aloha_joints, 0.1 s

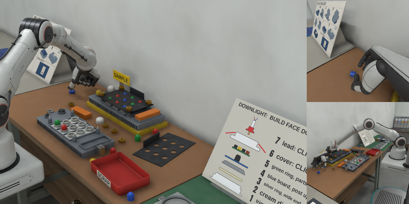R joints -26 55 70 54 29 -45, 724 490 41, -21 46 -86, 91 40 0, 18, tips 24 39 154, 24 94 156, 9 62 106, -14 57 94, -31 55 85. Torso joints 502. Base. Camera -459 -1275 909, 64 65 -41, 72 -69 1
[-0.462, 0.964, 1.223, 0.951, 0.512, -0.789, 0.13, 0.024, 0.039, 0.154, 0.024, 0.094, 0.156, 0.009, 0.062, 0.106, -0.014, 0.057, 0.094, -0.031, 0.055, 0.085, 0.502, 0.000, 0.000, 0.000]

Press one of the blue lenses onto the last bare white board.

[-0.454, 0.985, 1.213, 0.997, 0.532, -0.845, 0.13, 0.024, 0.038, 0.154, 0.024, 0.094, 0.156, 0.009, 0.062, 0.106, -0.014, 0.057, 0.094, -0.030, 0.055, 0.085, 0.502, 0.000, 0.000, 0.000]
